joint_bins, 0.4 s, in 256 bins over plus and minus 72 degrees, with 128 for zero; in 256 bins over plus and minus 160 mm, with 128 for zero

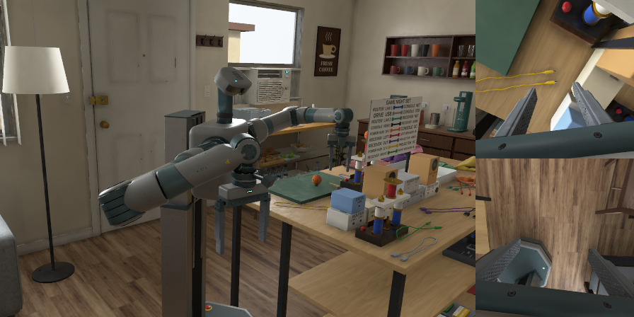R joints 109 104 -82 130 104 -113 68, 285 -544 234, 0 0 -100, -63 -78 0, 128. L joints 110 72 -99 113 -80 97 -44, 502 437 211, 1 0 -100, 100 7 1, 68. Torso joints 656. Base. Camera 535 -1494 712, -26 93 -24, 96 28 3

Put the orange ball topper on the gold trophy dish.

128 128 128 128 128 128 128 255 124 150 129 125 119 130 138 136 128 128 128 128
